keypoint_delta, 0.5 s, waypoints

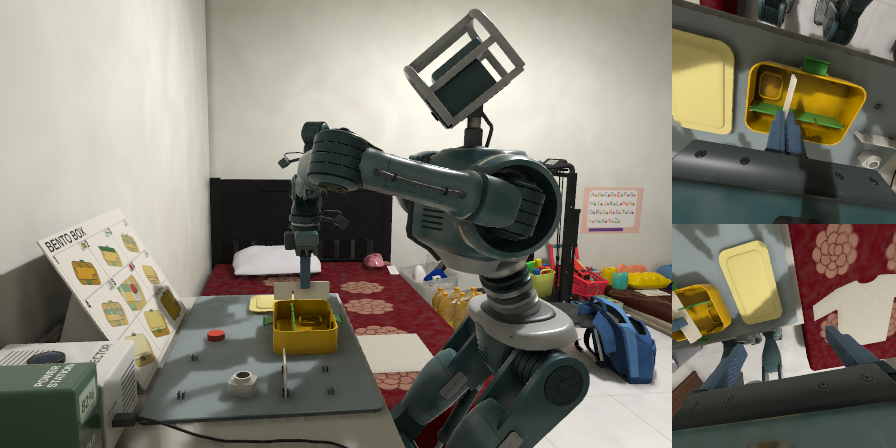R -53 183 1305, 0 100 0, -12 0 99, 110. L -64 304 1062, 0 100 0, 13 0 -99, 2. Base. Camera 422, 0 16 99, 100 -1 0

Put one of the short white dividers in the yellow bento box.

R500500500500500501500500501 L500514500499500504501500496 B500500500
